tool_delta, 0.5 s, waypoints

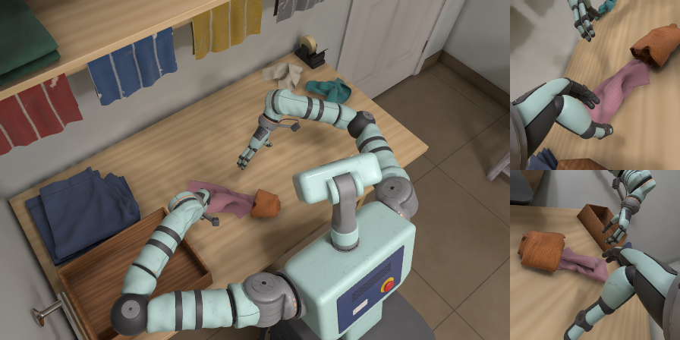R 21 1129 814, -6 100 -6, -69 -9 -72, 81, tips 12 -28 92, 18 107 91, 3 107 93. L -137 1151 633, 0 100 1, -15 1 -99, 40, tips 13 -13 105, 17 -65 105, 3 -66 105. Base. Camera 2052, 1 83 56, 100 -2 0

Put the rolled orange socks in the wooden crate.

R503502501501500498500t501502502i500498502m500498502 L496497500499500494488t501489498i500506499m500504499 B500500500
